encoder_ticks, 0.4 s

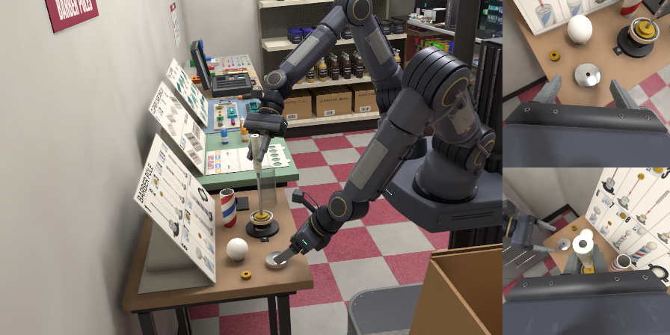R joints -39 40 -25 94 61 29 93, 562 66 1040, 41 61 -68, 83 -56 0, 20. L joints 30 38 6 113 91 18 26, 512 251 860, 56 -40 -72, -58 -82 0, 86. Torso joints 532. Base. Camera 628 1132 1504, -4 -91 -42, -99 9 -8
1604,2506,1759,3122,2741,2374,3102,20,2384,2485,2111,3338,3083,2255,2342,86,532,0,0,2048

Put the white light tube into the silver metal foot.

1624,2514,1776,3124,2760,2368,3080,12,2384,2485,2111,3338,3083,2255,2342,86,532,0,0,2048
